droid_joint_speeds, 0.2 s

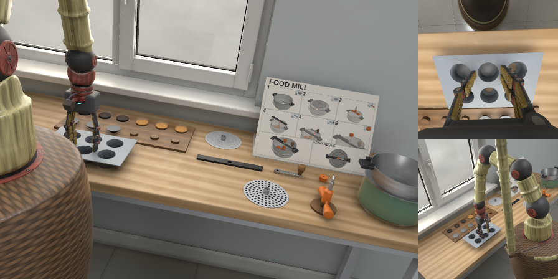R joints -32 25 42 98 1 16 4, 427 253 60, -1 0 -100, -47 89 0, 63. Torso joints 365. Base. Camera -222 -603 668, 76 46 -47, 57 -81 13

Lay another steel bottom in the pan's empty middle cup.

[0.03, 0.01, -0.09, -0.08, 0.00, 0.17, -0.02, 0.52, 0.000, 0.000, 0.000, 0.00]
